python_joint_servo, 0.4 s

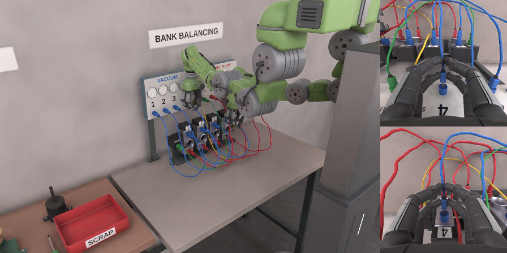R joints -13 -5 68 36 43 -124 -34, 529 -94 941, -1 0 -100, 0 100 0, 0, tips 19 -8 147, 18 9 148, -18 12 146, -18 -11 146. L joints -9 28 55 24 51 -136 -31, 629 108 1056, -1 0 -100, 1 100 0, 0, tips 18 5 147, 18 -10 148, -18 -12 146, -18 11 146. Torso joints 805. Base. Camera -440 891 1590, 73 -52 -43, -59 -80 -3
right.servo_j([-0.228, -0.090, 1.193, 0.631, 0.752, -2.158, -0.596])
right.gripper.move(0.000)
right.move_thumb(0.019, -0.008, 0.147)
right.move_index(0.018, 0.009, 0.148)
right.move_middle(-0.018, 0.012, 0.146)
right.move_ring(-0.018, -0.011, 0.146)
left.servo_j([-0.163, 0.490, 0.952, 0.419, 0.890, -2.371, -0.533])
left.gripper.move(0.000)
left.move_thumb(0.018, 0.005, 0.147)
left.move_index(0.018, -0.010, 0.148)
left.move_middle(-0.018, -0.012, 0.146)
left.move_ring(-0.018, 0.011, 0.146)
torso.move(0.805)
base.move(0.000, 0.000, 0.000)

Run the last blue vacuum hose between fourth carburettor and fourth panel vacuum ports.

right.servo_j([-0.224, -0.032, 1.151, 0.608, 0.734, -2.135, -0.615])
right.move_thumb(0.019, 0.021, 0.129)
right.move_index(0.018, -0.032, 0.118)
right.move_middle(-0.018, -0.027, 0.121)
right.move_ring(-0.018, 0.027, 0.121)
left.servo_j([-0.157, 0.562, 0.876, 0.402, 0.868, -2.330, -0.557])
left.move_thumb(0.018, -0.024, 0.128)
left.move_index(0.018, 0.031, 0.118)
left.move_middle(-0.018, 0.025, 0.122)
left.move_ring(-0.018, -0.026, 0.121)
